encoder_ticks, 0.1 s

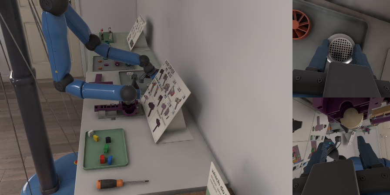R joints 34 -8 101 60 -100 88, 410 -207 118, 35 79 -50, -91 40 1, 65. L joints -24 30 46 -14 -45 26, 676 -6 29, 56 -5 -83, -9 -100 0, 50. Torso joints 793. Base. Camera 25 -1393 802, 32 81 -49, 93 -36 1
2430,1954,3196,2729,912,3046,65,1776,2394,2576,1884,1534,2347,50,793,0,0,2048

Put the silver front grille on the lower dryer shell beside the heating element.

2430,1954,3196,2729,912,3046,65,1776,2388,2600,1888,1516,2341,40,793,0,0,2048
